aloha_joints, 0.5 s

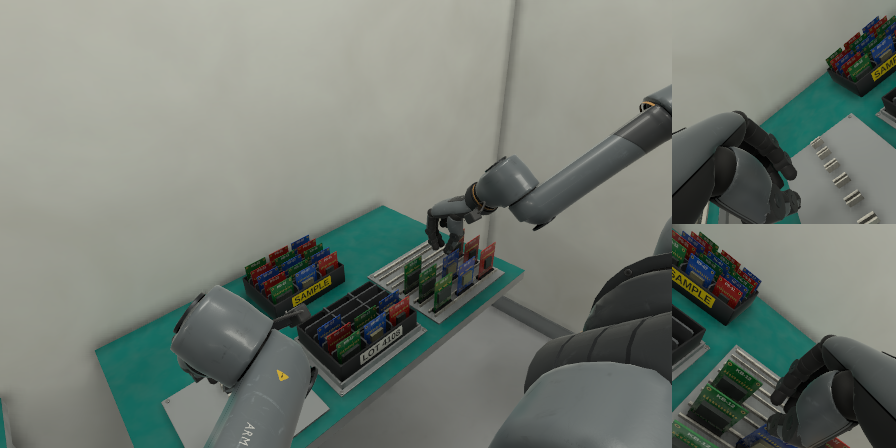R joints 85 58 -110 110 29 -41 94, 602 -81 118, 7 3 -100, 97 25 7, 8, tips 17 34 124, 25 59 125, 6 59 125, -13 40 66. L joints -50 82 24 136 35 -48 63, 435 417 177, 7 2 -100, -97 -24 -8, 10, tips 16 -34 123, 25 -60 124, 6 -60 124, -13 -40 67. Torso joints 693. Camera 1 404 643, 79 -32 -52, -42 -90 -9
[-0.877, 1.432, 0.420, 2.379, 0.613, -0.839, 1.099, 0.10, 0.016, -0.034, 0.123, 0.025, -0.060, 0.124, 0.006, -0.060, 0.124, -0.013, -0.040, 0.067, 1.484, 1.013, -1.922, 1.928, 0.512, -0.714, 1.646, 0.08, 0.017, 0.034, 0.124, 0.025, 0.059, 0.125, 0.006, 0.059, 0.125, -0.013, 0.040, 0.066, 0.693]

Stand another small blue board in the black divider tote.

[-0.878, 1.432, 0.421, 2.381, 0.613, -0.841, 1.099, 0.09, 0.016, -0.034, 0.123, 0.025, -0.060, 0.124, 0.006, -0.059, 0.124, -0.013, -0.040, 0.067, 1.435, 1.059, -1.924, 1.906, 0.464, -0.669, 1.632, 0.09, 0.017, 0.034, 0.124, 0.024, 0.059, 0.125, 0.006, 0.059, 0.125, -0.013, 0.040, 0.066, 0.693]
